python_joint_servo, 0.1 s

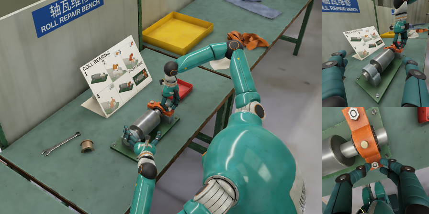R joints -23 130 48 109 -64 74 -21, 445 -317 113, 1 -1 -100, -48 -88 0, 19, tips 0 -19 146, 12 18 147, -12 17 147. L joints 56 50 -29 138 37 -37 104, 458 -25 194, 50 -87 -7, -85 -47 -23, 126, tips 0 75 145, 12 -74 147, -12 -74 147. Torso joints 392. Base. Camera -19 957 1258, 28 -71 -65, -92 -39 2
right.servo_j([-0.393, 2.267, 0.846, 1.898, -1.124, 1.291, -0.371])
right.gripper.move(0.019)
right.move_thumb(0.000, -0.019, 0.146)
right.move_index(0.012, 0.018, 0.147)
right.move_middle(-0.012, 0.017, 0.147)
left.servo_j([0.979, 0.872, -0.514, 2.409, 0.647, -0.641, 1.824])
left.gripper.move(0.126)
left.move_thumb(0.000, 0.075, 0.145)
left.move_index(0.012, -0.074, 0.147)
left.move_middle(-0.012, -0.074, 0.147)
torso.move(0.392)
base.move(0.000, 0.000, 0.000)

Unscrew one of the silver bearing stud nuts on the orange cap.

right.servo_j([-0.350, 2.284, 0.791, 1.896, -1.100, 1.277, 0.139])
right.move_thumb(0.000, -0.018, 0.146)
right.move_middle(-0.012, 0.018, 0.147)
left.servo_j([0.981, 0.872, -0.514, 2.409, 0.647, -0.642, 1.824])
